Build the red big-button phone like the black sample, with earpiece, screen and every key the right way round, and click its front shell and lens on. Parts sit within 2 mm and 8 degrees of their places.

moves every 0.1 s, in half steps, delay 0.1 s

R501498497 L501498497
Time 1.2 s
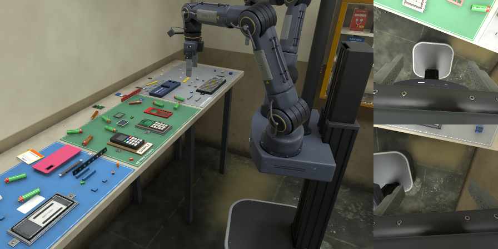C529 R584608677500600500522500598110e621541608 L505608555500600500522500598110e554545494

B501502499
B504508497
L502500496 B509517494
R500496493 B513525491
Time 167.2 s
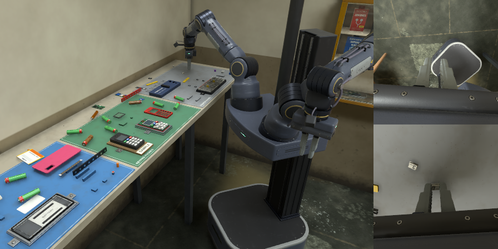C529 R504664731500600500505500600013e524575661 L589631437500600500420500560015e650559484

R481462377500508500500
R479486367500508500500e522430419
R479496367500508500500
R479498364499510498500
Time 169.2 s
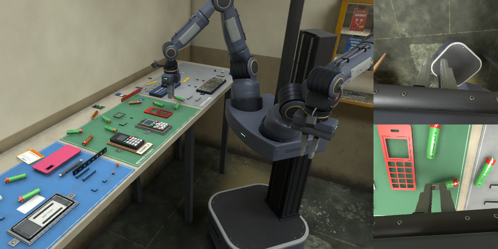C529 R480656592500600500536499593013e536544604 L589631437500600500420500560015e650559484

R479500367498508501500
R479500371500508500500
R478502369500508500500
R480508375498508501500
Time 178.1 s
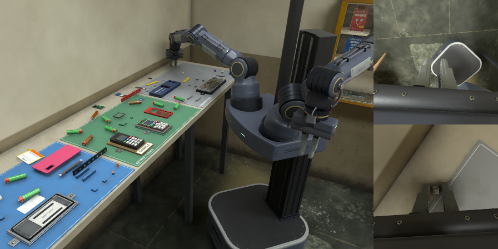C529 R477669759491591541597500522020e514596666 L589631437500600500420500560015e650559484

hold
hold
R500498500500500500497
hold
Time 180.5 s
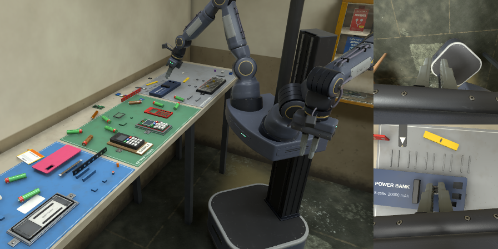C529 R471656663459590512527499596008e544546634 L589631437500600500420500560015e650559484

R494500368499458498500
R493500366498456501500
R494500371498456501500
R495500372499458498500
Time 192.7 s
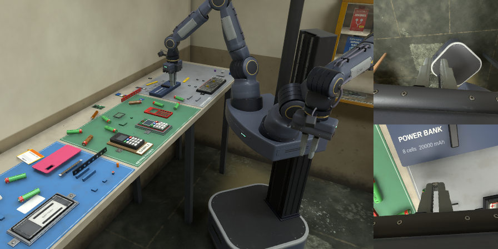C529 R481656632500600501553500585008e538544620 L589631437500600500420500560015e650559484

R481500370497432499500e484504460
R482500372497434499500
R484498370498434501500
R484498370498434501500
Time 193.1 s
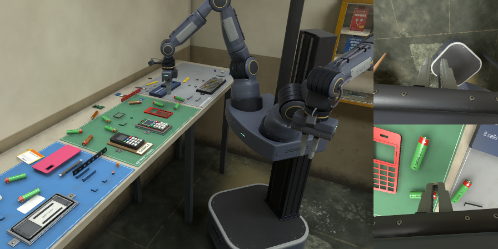C529 R477656604500600500506500600008e534545611 L589631437500600500420500560015e650559484

R482500372500434500500
R482500374500434500500
R483502373498434501500
R483504373497432499500
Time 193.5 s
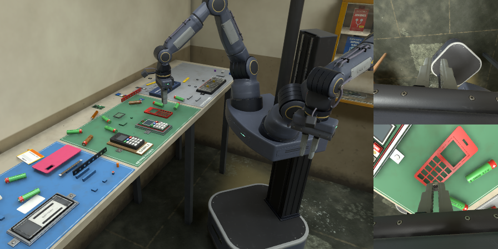C529 R473656576500600501458499591008e529548600 L589631437500600500420500560015e650559484

R484514385499432498500
R488524404498434501500
R494528446498450501500
R498526480498468501500
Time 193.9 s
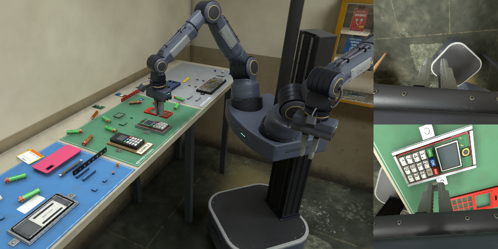C529 R469659551500600501419500559008e521555589 L589631436500600500420500560015e650559484

R498516497498484501500
hold
R502500503
hold
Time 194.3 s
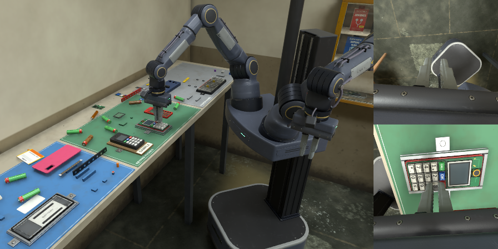C529 R469663548500600500411500546008e518558588 L589631437500600500420500560015e650559484

hold
R501502502
R502508503
R502510503
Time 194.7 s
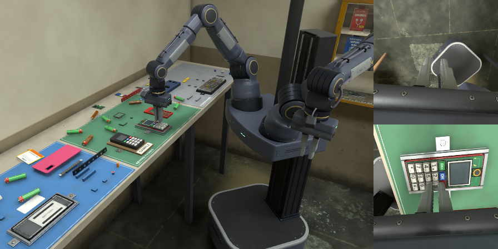C529 R469663548500600500411500546008e518558588 L589631437500600500420500560015e650559484

R502506503
R501502502500500500500
hold
hold
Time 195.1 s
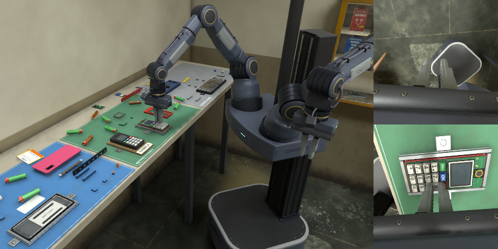C529 R469665548500600500411500546008e518558587 L589631437500600500420500560015e650559484

hold
hold
hold
R502498506
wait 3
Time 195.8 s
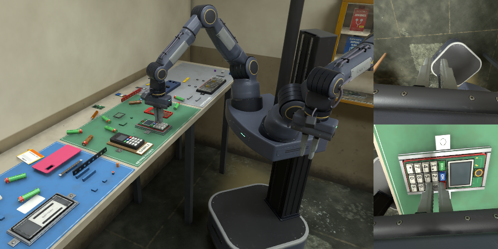C529 R469665549500600500411500546008e518558587 L589631437500600500420500560015e650559484

hold
hold
R501500502
hold
hold
R501498502
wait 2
R501498502500500500540
R501498502500500500540
R501500502500500500540
R501500502500500500536
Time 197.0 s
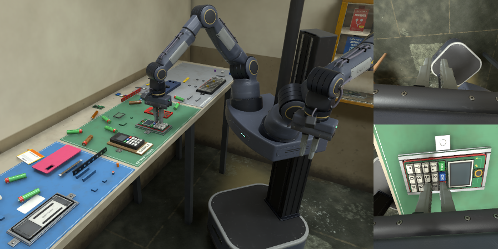C529 R469665549500600500411500546021e518558587 L589631437500600500420500560015e650559484

hold
hold
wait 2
R501492502
R501478502
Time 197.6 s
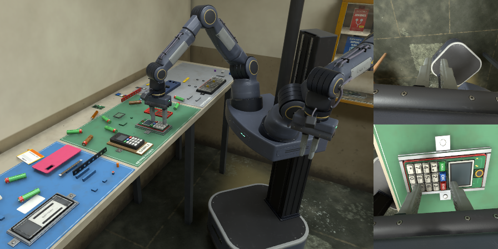C529 R469665549500600500411500546050e518559587 L589631437500600500420500560015e650559484

R501460502
R504444502
R501446502
R501460502
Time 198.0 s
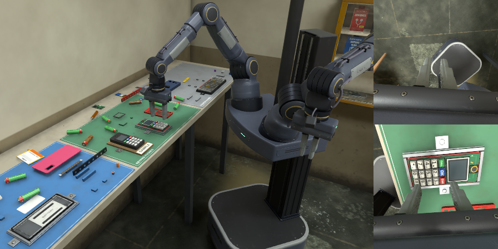C529 R469657549500600500411500546050e520556589 L589631437500600500420500560015e650559484

R501476502
R502490503
hold
hold
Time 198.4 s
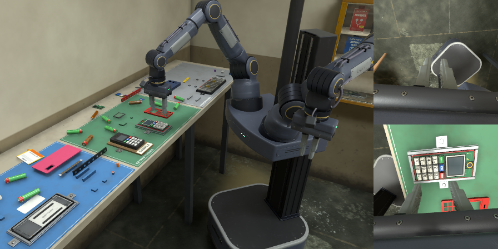C529 R469652548500600500411500546050e522554591 L589631437500600500420500560015e650559484

hold
R500502517500526500523
R496504537500554500500
R493506568498582501500
R491510593498596501500e517484518
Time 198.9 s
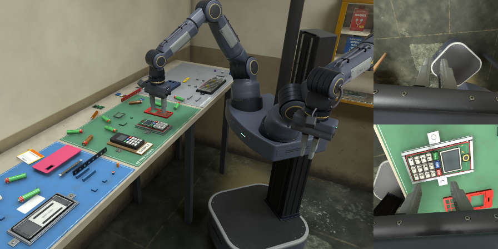C529 R469652552500600500422500562050e523553591 L589631437500600500420500560015e650559484

R491518611500604500500
R491528611500604500500
R493542592500606500500
R495552567502602499500
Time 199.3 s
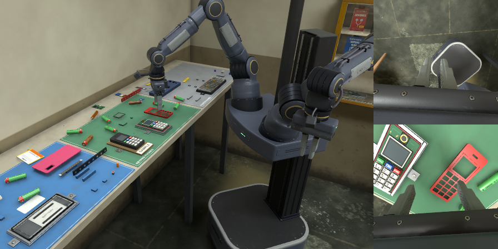C529 R466656573500600500484500599073e525551595 L589631437500600500420500560015e650559484

R497546534502578499500
R499532513500552500500
R501514502501526502500
hold
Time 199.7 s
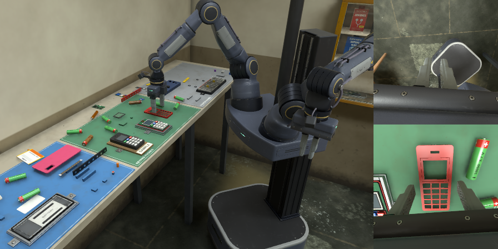C529 R465666582501600500542500591073e522554592 L588631437500600500420500560015e650559484

hold
hold
R501508502
R501516502
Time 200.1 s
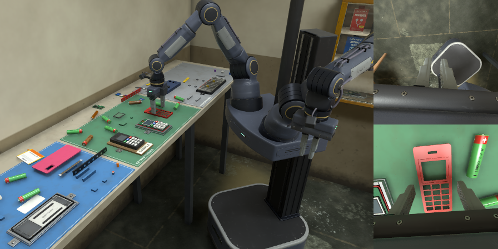C529 R465666582500600500546500589073e522554591 L589631437500600500420500560015e650559484

R501518502
R501514502
hold
hold
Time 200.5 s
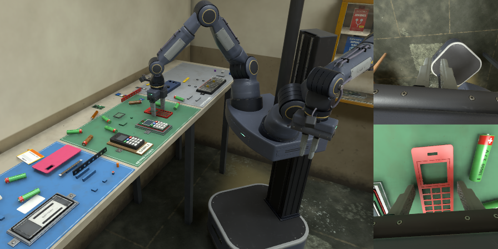C529 R465670582500600501546499589073e520556590 L589631437500600500420500560015e650559484

hold
R501500502498500501484
hold
hold
hold
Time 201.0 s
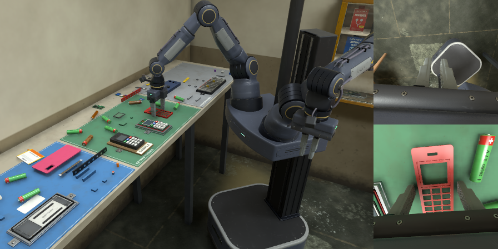C529 R465670582500600500546500589073e520556590 L589631437500600500420500560015e650559484

hold
hold
R501488502500500500495
R503470501
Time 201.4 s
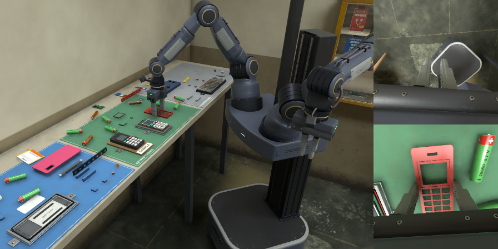C529 R465670582500600500546500589060e520556590 L589631437500600500420500560015e650559484

R501448480
R497432446
R494440410
R493466384
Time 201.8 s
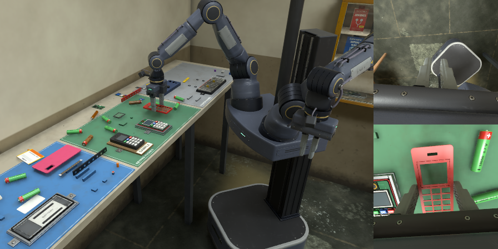C529 R465661577500600500546500589060e525553590 L589631437500600500420500560015e650559484

R494498378499502498500
R495520390
R496532423
R497536461
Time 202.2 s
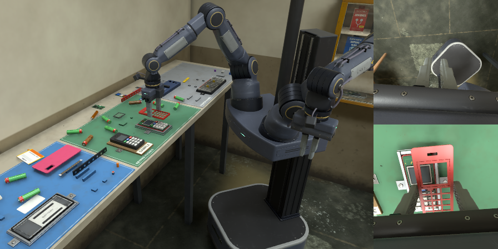C529 R463658552501600500547500589060e524557577 L589631436500600500420500560015e650559484

R500526490
hold
hold
hold
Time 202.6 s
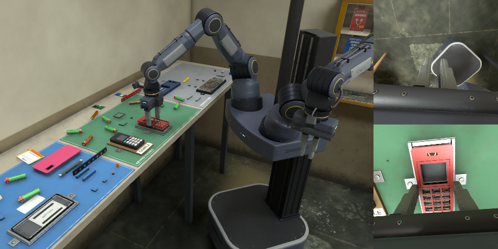C529 R463664547500600500547500589060e522561573 L589631437500600500420500560015e650559484

R501502502
R501504502
R501508502
R502510503
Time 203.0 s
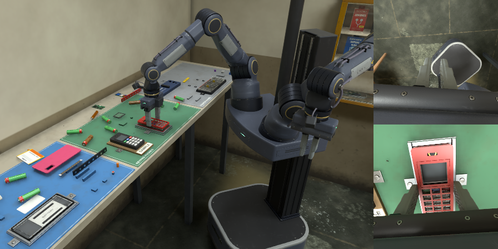C529 R463664547500600500546500589060e522561573 L589631437500600500420500560015e650559484

R502510503
R501506502
R501504502
hold
